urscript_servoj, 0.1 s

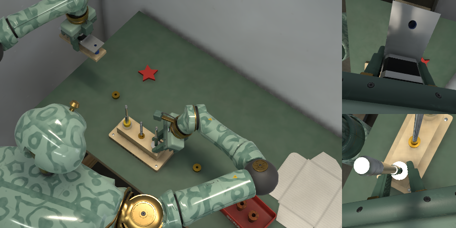R joints 107 56 -115 114 -80 62 -83, 417 -166 78, -16 51 -84, 95 32 1, 29. L joints 110 21 -86 64 138 -124 -22, 611 152 236, 1 0 -100, 94 -33 1, 48. Torso joints 263. Base. Camera -310 -382 1578, 49 12 -86, 31 -95 4
servoj([1.8720, 0.9833, -2.0071, 1.9903, -1.4015, 1.0763, -1.4436]) # right
rq_move(187) # right
servoj([1.9171, 0.3651, -1.4991, 1.1111, 2.4051, -2.1702, -0.3926]) # left
rq_move(144) # left
set_torso([0.263])
set_base([0.000, 0.000, 0.0000])

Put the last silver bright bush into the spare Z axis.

servoj([1.8843, 0.9869, -2.0095, 2.0090, -1.4227, 1.0788, -1.4200]) # right
rq_move(211) # right
servoj([1.9234, 0.3641, -1.4999, 1.1112, 2.4116, -2.1749, -0.3882]) # left
rq_move(168) # left
set_base([0.000, 0.000, -0.0002])
